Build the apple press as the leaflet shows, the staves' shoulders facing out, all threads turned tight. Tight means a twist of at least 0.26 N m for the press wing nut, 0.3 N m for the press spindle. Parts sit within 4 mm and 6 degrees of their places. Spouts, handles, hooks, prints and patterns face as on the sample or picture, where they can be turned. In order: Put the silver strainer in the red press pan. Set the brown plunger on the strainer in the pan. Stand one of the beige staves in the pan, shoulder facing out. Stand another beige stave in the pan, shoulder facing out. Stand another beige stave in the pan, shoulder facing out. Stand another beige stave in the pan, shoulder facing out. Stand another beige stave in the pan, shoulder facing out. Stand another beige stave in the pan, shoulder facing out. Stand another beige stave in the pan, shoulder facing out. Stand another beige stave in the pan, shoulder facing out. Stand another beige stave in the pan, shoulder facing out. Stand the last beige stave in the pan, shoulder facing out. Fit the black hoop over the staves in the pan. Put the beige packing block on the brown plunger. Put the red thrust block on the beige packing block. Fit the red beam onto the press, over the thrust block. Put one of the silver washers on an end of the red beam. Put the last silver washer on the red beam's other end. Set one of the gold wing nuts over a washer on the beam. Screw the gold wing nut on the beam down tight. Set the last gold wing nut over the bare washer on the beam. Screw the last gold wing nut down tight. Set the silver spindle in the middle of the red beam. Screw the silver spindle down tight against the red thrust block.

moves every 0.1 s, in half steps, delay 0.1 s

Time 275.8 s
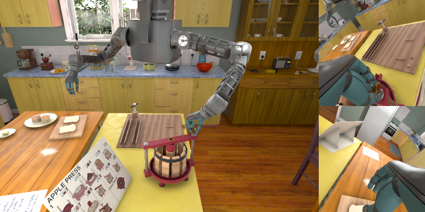C526 R356623561500600500486500401036t515522624i524572626m506572625r490540566e386587669 L546643472499600502581502442010t516467624i524441625m506442625r490456556e608551517

L500510500
L500508500
L500504500i498508498
Lt501485495i498509497m500506497
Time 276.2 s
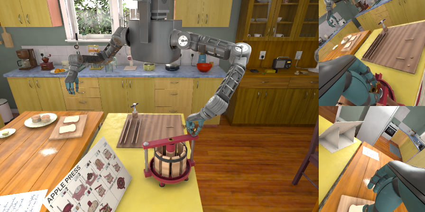C526 R356623560500600500486500401036t515522624i524572626m506572625r490540566e386587669 L546644471499600502581502442010t516467624i524441625m506442625r490456556e607552517

Lt501484495i498510497m500507497
Lt501483495
L500502500500504500500i498510496
L500502500500526500500t502483495m499507497
L500504500500550500500
L500504500500560500500
